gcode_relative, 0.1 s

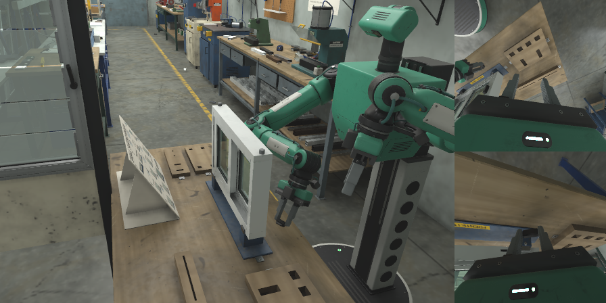R 490 168 867, 42 21 -88, -44 90 0, 33. L 507 469 1184, 24 0 -97, 63 76 15, 48. Base. Camera 961 1010 1577, -27 -86 -44, -96 30 2

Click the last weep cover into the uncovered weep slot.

T1 G91 G1 X7.4 Y-7.4 Z3.2 A0.0 B0.0 C-3.9 S23.8
